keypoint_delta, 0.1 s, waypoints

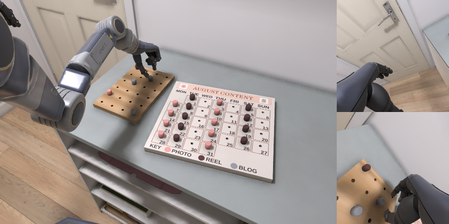R -85 526 753, 26 96 -14, 48 0 88, 22, tips 15 21 124, 15 72 126, 6 43 74, -10 40 66, -22 39 59. L -541 347 736, 0 100 0, -23 0 -97, 96, tips 15 12 123, 21 -106 124, 4 -106 125, -13 -107 122, -28 -104 102. Base. Camera 1353, -2 70 71, 100 3 0

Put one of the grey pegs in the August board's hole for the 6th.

R495501505502500504497500496t500500500i500499500m500500500r500500500l500500500 L500500500 B500500500
